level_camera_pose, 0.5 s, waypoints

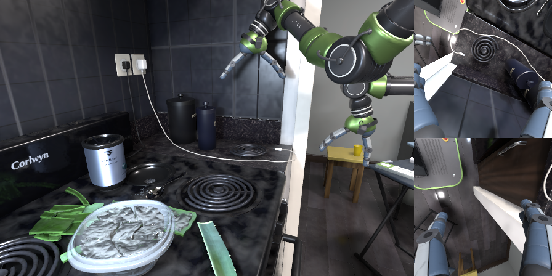R 471 327 789, -27 96 11, -88 -29 36, 126, tips 0 -75 146, 12 74 147, -12 74 147. L 154 69 853, 0 100 0, -100 0 6, 126, tips 0 102 127, 12 -101 129, -12 -101 129. Camera 1254, -1 31 95, 100 3 0
R618582447473596511412471536126t500500500i500500500m500500500 L539517463500600500400500506126t500500500i500500500m500500500

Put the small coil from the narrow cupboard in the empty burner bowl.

R618611447 L538546463500600500400500506126t500501499i500499499m500499499
